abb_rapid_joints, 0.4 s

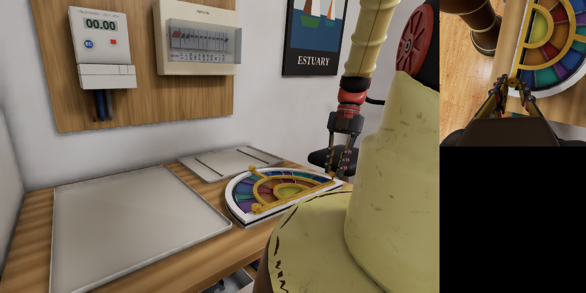R joints 74 27 36 78 7 52 -163, 210 -520 74, 2 25 -97, 100 -9 0, 23. Torso joints 292. Base. Camera 92 251 361, 57 -76 -30, -80 -60 0
MoveAbsJ [73.8,27.5,36.0,78.3,6.9,51.8,-163.4], vmax, fine, tool0;
g_MoveTo 22.9;
Set_torso [292.3];
Set_base [0.0,0.0,0.0];

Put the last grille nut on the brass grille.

MoveAbsJ [73.7,28.2,36.3,78.0,7.0,51.1,-163.5], vmax, fine, tool0;
g_MoveTo 14.8;
Set_base [0.1,0.1,0.0];
